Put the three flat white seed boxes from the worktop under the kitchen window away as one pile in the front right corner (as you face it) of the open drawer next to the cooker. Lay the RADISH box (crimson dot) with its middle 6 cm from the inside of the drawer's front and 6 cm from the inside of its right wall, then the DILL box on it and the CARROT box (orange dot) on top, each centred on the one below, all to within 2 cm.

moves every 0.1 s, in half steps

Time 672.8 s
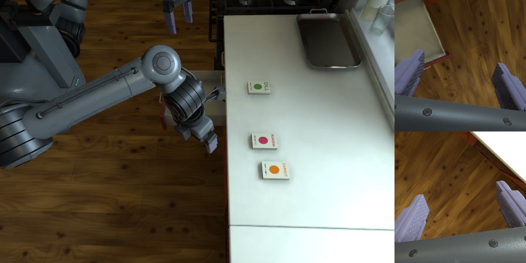C557 R498659347509599514573503432094e419596313 L483651460507596473447481418094e411595516

hold
B500500496
B500500486
B500500473
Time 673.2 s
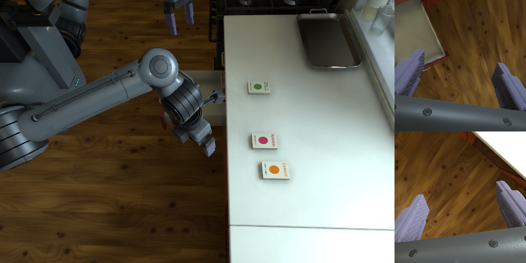C557 R496659343510599514571503429094e417596312 L484651456506596473444481419094e413595515

B500500460
B499500449
B499500440
B500500433
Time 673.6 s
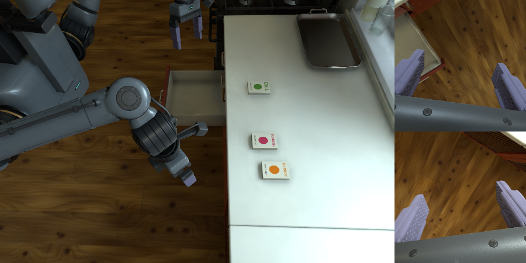C557 R483659322512599512558503419094e402596305 L490651435501596473432481430094e429595505

B500500429
B499500428
B499500429
B499500433
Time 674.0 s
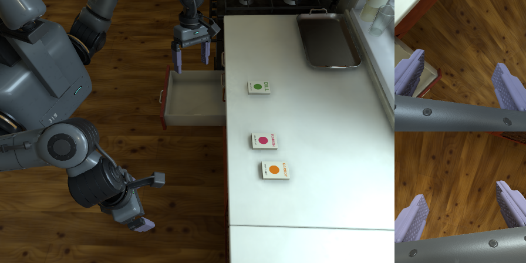C557 R460659297514599509538503408094e377596298 L493651406495596473418481447094e448595488

B500500440
B500500448
B500499459
B500499471
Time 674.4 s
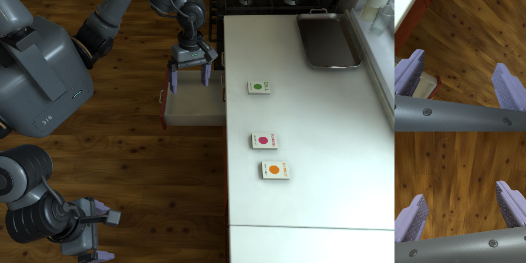C557 R442659283515599507524503403094e359596297 L491651386491596474411481459094e460595472

B500500484
hold
hold
hold
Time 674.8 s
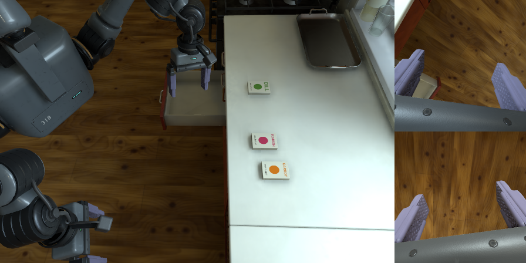C557 R440659282515599506523503403094e356596297 L491651384491596474410481461094e462595470

hold
hold
R500492500e500492500 L500492500e500492500
R500480500e500480500 L500480500e500480500
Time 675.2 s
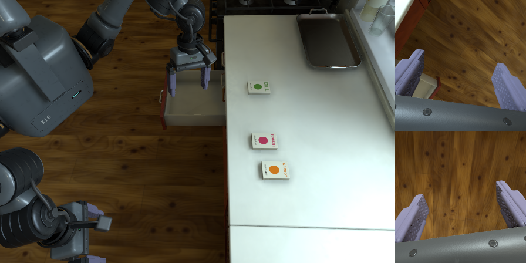C557 R440657282515599506523503403094e356595297 L490650384491596474410481461094e462595470

R500466500e500466500 L500466500e500466500
R500454500e500458502 L500454500e498458498
R500448500e503454506 L500448500e495454497
R500456500e503458504 L500456500e498458498
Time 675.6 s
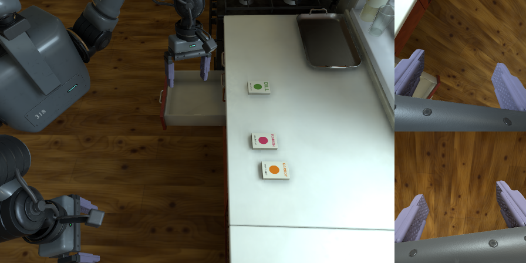C557 R440647282515599506523503403094e356586298 L491639384491596474410481461094e461586469

R500460500e500460502 L500460500e500460498
R500462500e500462500 L500462500e500462500
R500464500e500462498 L500464500e500462500
R500462500e500462498 L500462500e500460500
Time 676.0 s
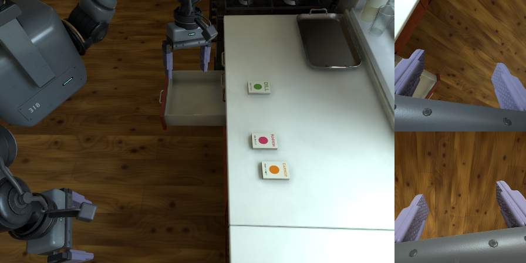C557 R440639282515599506523503403094e356577298 L491631384491596474410481461094e461577469

R500462500e500460498 L500460500e500460500
R500464500e500462498 L500464500e502462502
R500472500e497466494 L500474500e505466503
R500486500e497478494 L500486500e505480503
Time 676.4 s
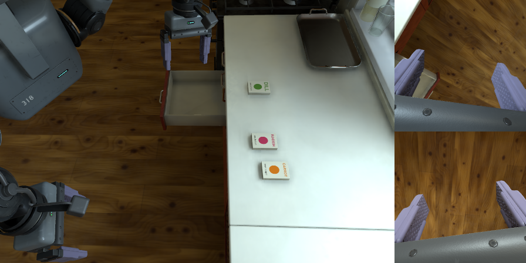C557 R440631282515599506523503403094e356569297 L491624384491596474410481461094e462568470

hold
R500500500
hold
hold
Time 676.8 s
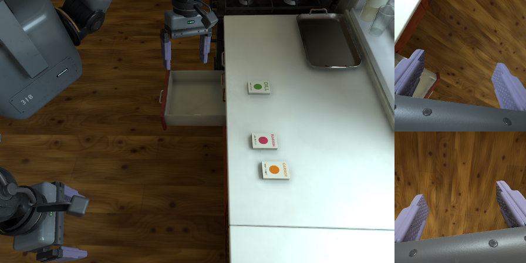C557 R440631282515599506523503403094e356568297 L491624384491596474410481461094e462568470

L525524490499486494480
L552552482498470486500
L568572478495462482500
L577580473495456480500
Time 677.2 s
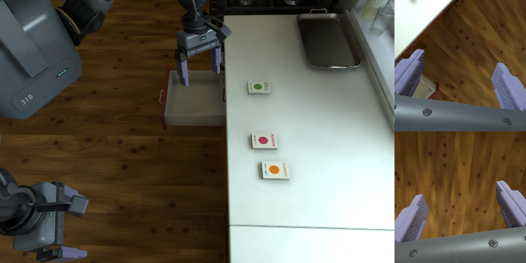C557 R440631282515599506523503403094e356568297 L502636380507596472420488441093e467573469

L583582472495452479500e541544478
L583584474495452477500
L583584476495452477500
L581582476495452477500e537546450
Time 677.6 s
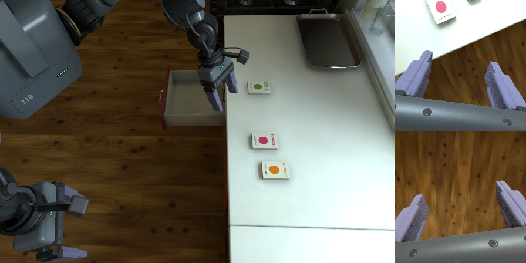C557 R440631282515599506523503403094e356568297 L521655374532592476445497416074e475581462

L583584476495452479500
L583584476495452479500e533554431
L582582478497452476500e527560423
L578582479497454478500e520560416
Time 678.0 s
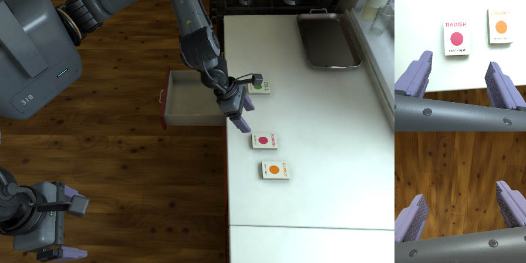C557 R440631282515599506523503403094e356568297 L539674369552585489479501402074e482594447

L566580482495464482500e516562429
L553574488496476486500e515564449
L538562495499486492500e510552468
L524544497
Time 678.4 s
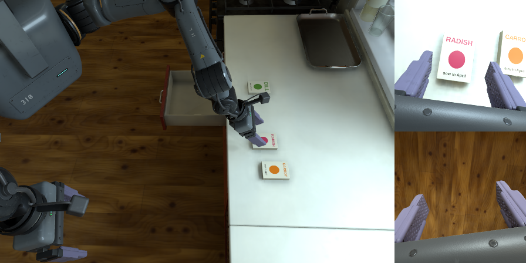C557 R440631282515599506523503403094e356568297 L549689367560580497495500400074e485606434

L512522498
hold
hold
L508518501500500498497
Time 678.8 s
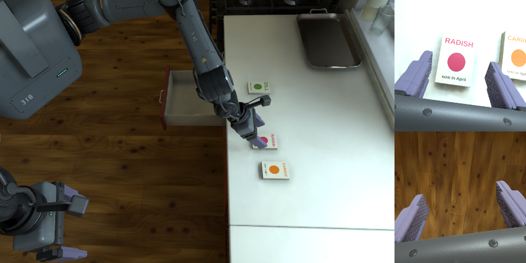C557 R440631282515599506523503403094e356568297 L551691367560580497495500400074e486608434

L516536502
L516538502
L515532504500500500497
L512526502
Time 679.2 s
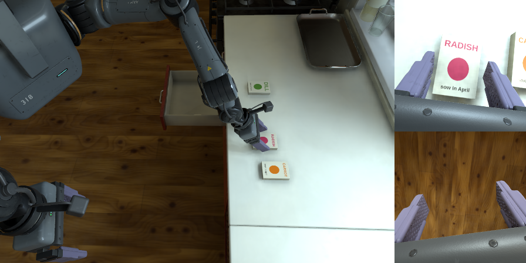C557 R440631282515599506523503403094e356568297 L554699367560580497495500400069e486613432

L508520503500500500497
L504510501
hold
hold
hold
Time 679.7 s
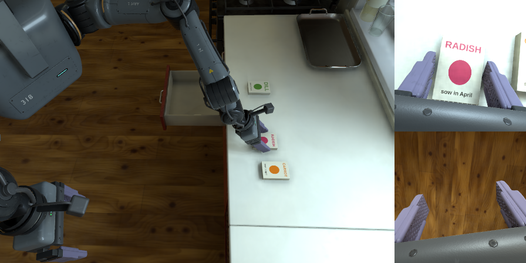C557 R440631282515599506523503403094e356568297 L555701368560580497495500400066e486615432

L500500500500500500497
hold
L500500500500500500497
hold
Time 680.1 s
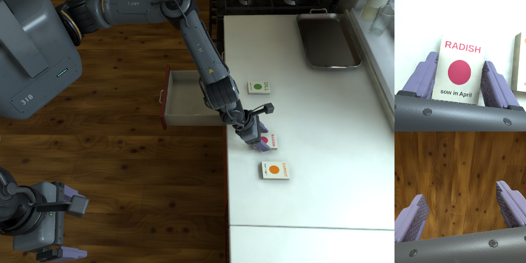C557 R440631282515599506523503403094e356568297 L555701368560580497495500400060e486615432

L500500500500500500497
hold
L498494500
L490468501
L480442503500504500500
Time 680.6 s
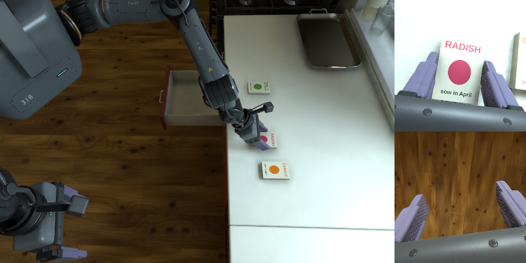C557 R440631282515599506523503403094e356568297 L554698368560580497495500400059e486613433

L461436512500516500500
L445448522500528500500e499450579
L437470529502534500500
L435490529500536500500
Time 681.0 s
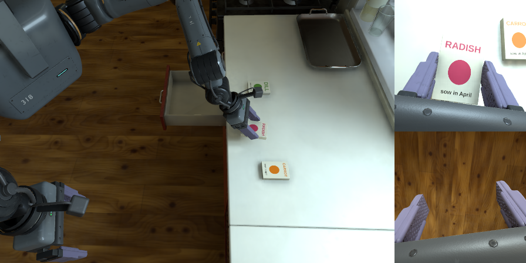C557 R440631282515599506523503403094e356568297 L543687372559579486477500403059e486604448

L435500529500536502500
L435502529500538502500e496520598
L436504531500538500500e492530600
L436508535500536500500e485524593
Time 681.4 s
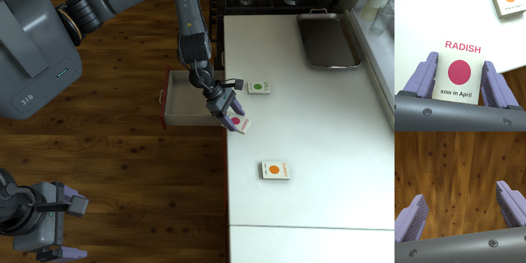C557 R440631282515599506523503403094e356568297 L528687379553579470450501413059e485607470

L437512537500536500500
L435516542500538502500
L434522548500538502500e466552600
L435530556500536500500
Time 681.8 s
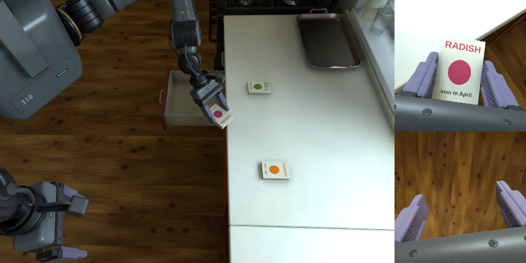C557 R440631282515599506523503403094e356568297 L514690389542580457428501431059e479615491

L436540564500536500500
L439550567498534502500
L445558570498530502500
L454562573500526500500
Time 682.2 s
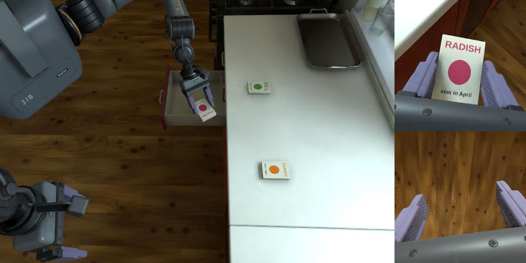C557 R440631282515599506523503403094e356568297 L501701404529580447413500451059e465628512

L462568572500520500500
L470572571500516500500e436522549
L472574573500516500500
L472574575500514500500
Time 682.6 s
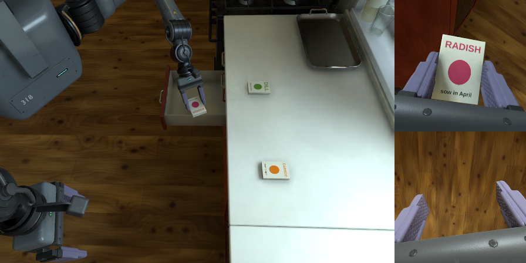C557 R440631282515599506523503403094e356568297 L493717420522580444407500464059e450634524

L472572573500514500500e457494526
L472574573500514500500e474484516
L474574574500514500500e485486508
L472574575500514500500e498484502
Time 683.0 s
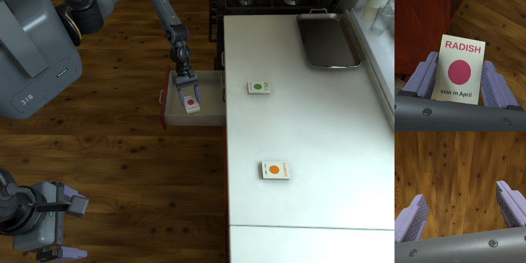C557 R440631282515599506523503403094e356568297 L488731434517579442404500473059e443632528

L472572573500514500500e514484496
L472572573500514500500e523490491
L474572572500514500500e528502486
L472572573500514500500e536508481
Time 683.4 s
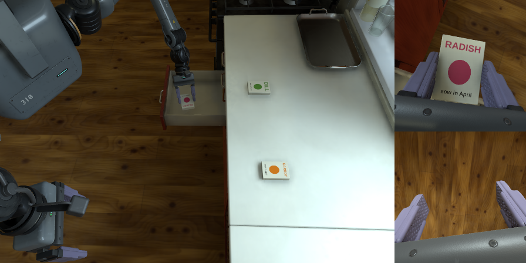C557 R440631282515599506523503403094e356568297 L481750453509579440401500486059e448629525

L472574573500514500500e539516478
L472574573502514500500e537528475
L472574573502514500500
L472572571500514500500
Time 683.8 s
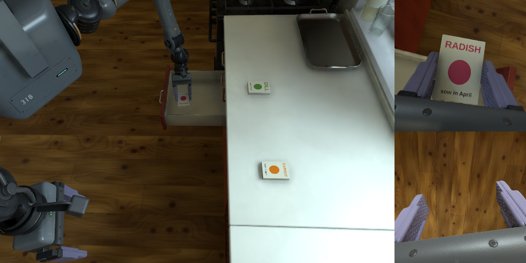C557 R440631282515599506523503403094e356568297 L475764467503580440400501496059e456635520

L474572560500510500500e524562470
L478572546500508500500
L480562527
L489542508
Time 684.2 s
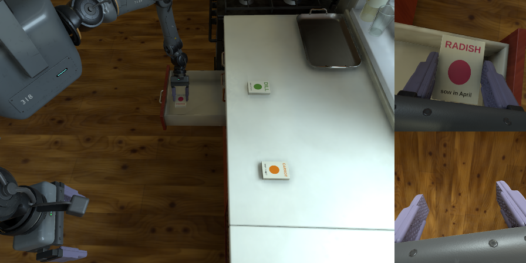C557 R440631282515599506523503403094e356568297 L469781480498579439400500504059e460650513

L496522503502500500500
hold
hold
hold
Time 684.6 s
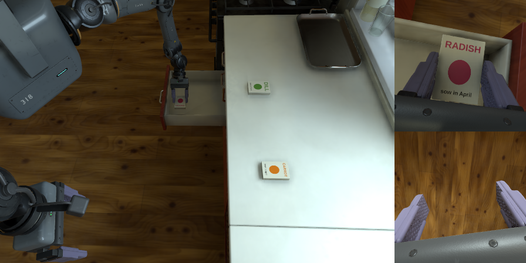C557 R440631282515599506523503403094e356568297 L469784480498579439400500504059e460652512

L494530503
L490562503
L484582498
L484588500
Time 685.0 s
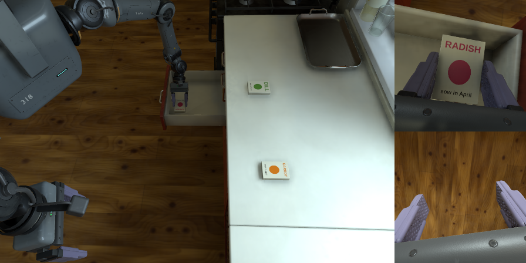C557 R440631282515599506523503403094e356568297 L467796480497579439400500504059e458665507

L488580502502500500500
L492564499
L498546498
L498530500
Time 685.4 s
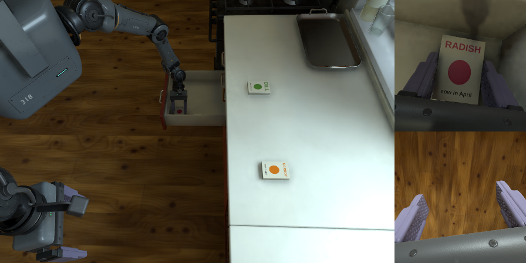C557 R440631282515599506523503403094e356568297 L465810480497580440400500504059e449682500

L500514502
hold
hold
hold
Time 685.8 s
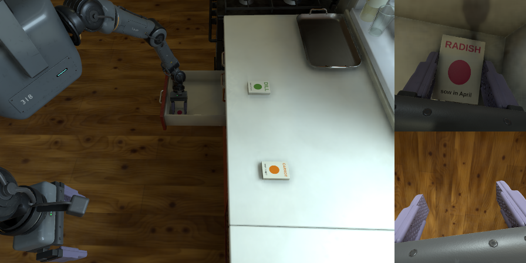C557 R440631282515599506523503403094e356568297 L465812480497580440400500504059e448685499

L500500500500500500515
hold
hold
hold
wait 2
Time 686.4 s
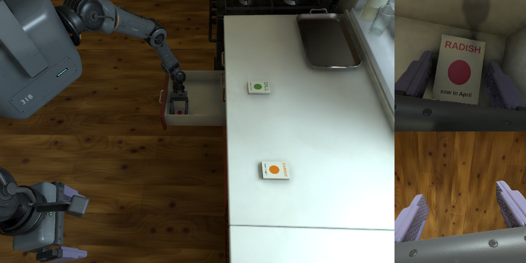C557 R440631282515599506523503403094e356568297 L465812480497580440400500504074e448685499

L500496500
L502470502
L507436503
L513410504500498500500
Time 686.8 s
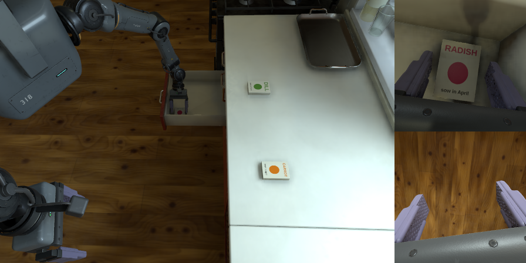C557 R440631282515599506523503403094e356568297 L465805480498580440400500504074e454676503

L512400502
L515396492500496502500
L520396483500492502500
L527398474498490500500
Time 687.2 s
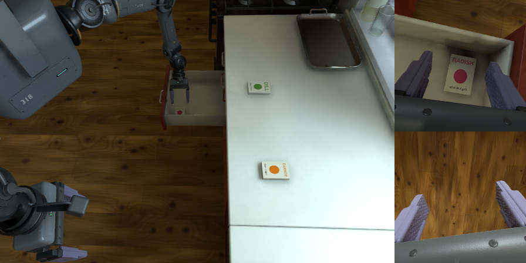C557 R440631282515599506523503403094e356568297 L469782479500580441400500500074e460650513

L530402467498488500500
L533404463498486502500
L537406460500486502500
L537408458500484500500
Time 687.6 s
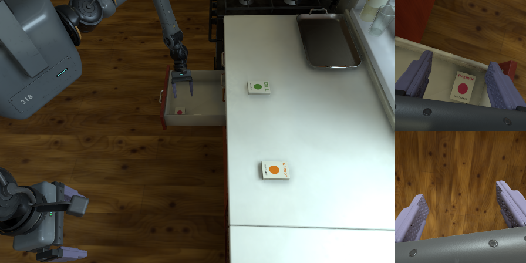C557 R440631282515599506523503403094e356568297 L476763472505580440400500490074e453630522

L537408458500484500500
L537408460500484500500
L537408462500484500500
L537408460498484502500
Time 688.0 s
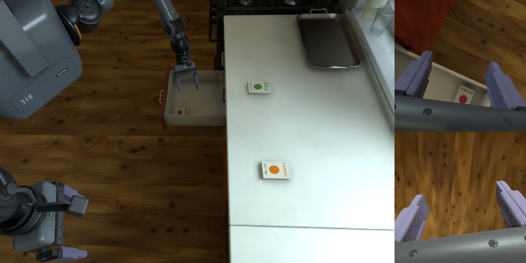C557 R440631282515599506523503403094e356568297 L485740462514581443403500476074e443618527

L537408460498484502500
L537408460500486500500
L537408460500486500500
L539408460500482500500e477488505
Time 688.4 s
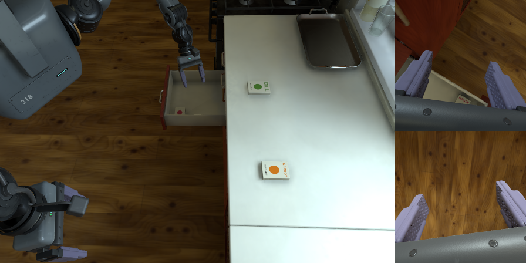C557 R440631282515599506523503403094e356568297 L492721454520581444406499466074e436611529

L541410462500480500500e482496505
L547414461500478500500e494502503
L555420460500474500500
L563432461500468500500
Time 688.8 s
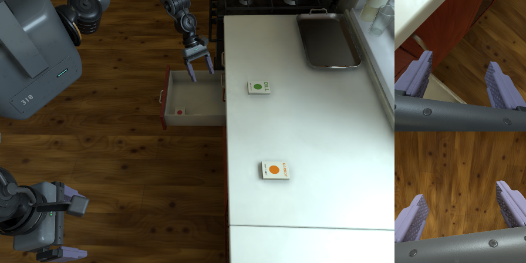C557 R440631282515599506523503403094e356568297 L503699445530581449414499449074e435611529

L568444464500464500500
L566456470500464500500
L565466475502464502500
L565476477502464502500
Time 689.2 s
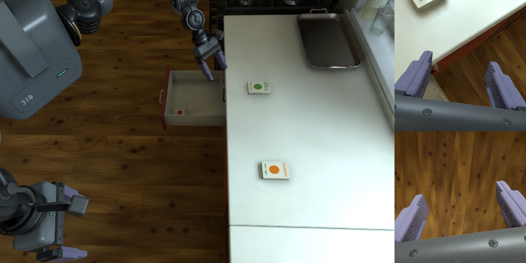C557 R440631282515599506523503403094e356568297 L518689438542581460432499427074e447618525

L564484479500464500500
L562490483500462500500
L563494485502462500500
L563496485502464500500
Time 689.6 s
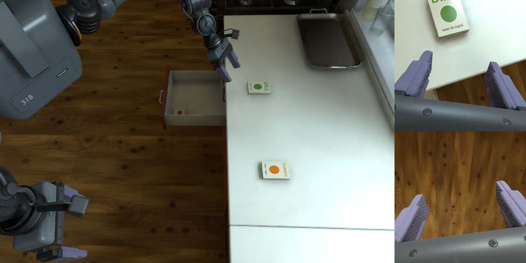C557 R440631282515599506523503403094e356568297 L532686434551582474455499410074e461628516

L561500485500464500500e559536443
L559504488500464500500e554532438
L559506488502464500500e553528434
L559522490502468500500
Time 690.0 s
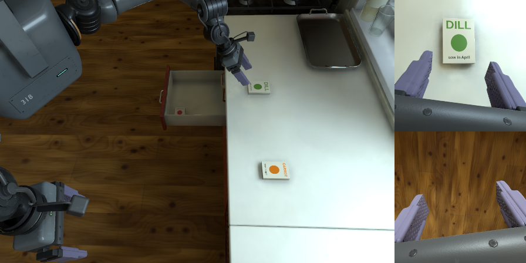C557 R440631282515599506523503403094e356568297 L546687431556582489482499402074e473635503

L555532492502472500500
L540536496502482500500
L524532497
L510522501500498500500
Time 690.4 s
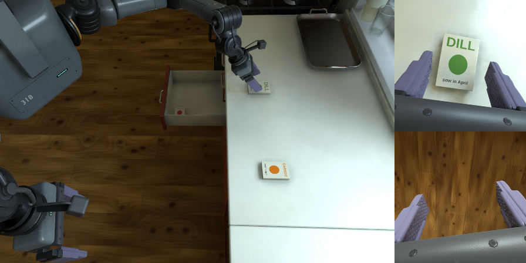C557 R440631282515599506523503403094e356568297 L555694429557582497496500400074e478639494

hold
hold
hold
L506516501502502500497
